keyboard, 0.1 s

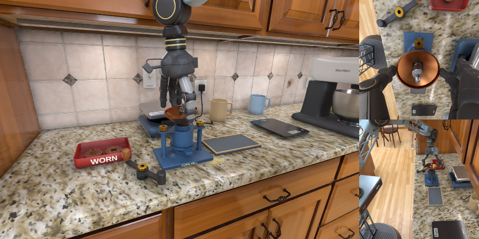R 6 145 551, 10 99 7, -37 -3 93, 103, tips 0 -66 176, 30 97 176, 0 59 178, -30 95 176. Camera 1234, 0 31 95, 100 -2 0

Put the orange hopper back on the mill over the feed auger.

> f1 x15
